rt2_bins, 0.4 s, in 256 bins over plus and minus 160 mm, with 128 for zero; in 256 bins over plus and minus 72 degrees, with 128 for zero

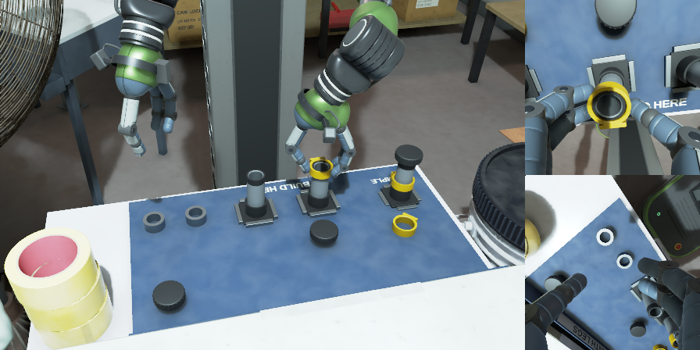R 408 -276 198, 0 0 -100, -84 54 0, 52, tips 0 -35 146, 12 34 147, -12 34 147. L 421 8 97, 2 3 -100, -25 -97 -3, 31, tips 0 23 144, 12 -26 146, -12 -25 146. Base. Camera 1112 -255 663, -76 17 -63, 22 98 0

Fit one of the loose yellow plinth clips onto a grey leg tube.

0 128 128 128 128 128 128 150 128 128 128 128 128 128 128 128 128 128 129 103 128 128 128 221 128 128 128 128 128 128 128 128 128 128 128 128
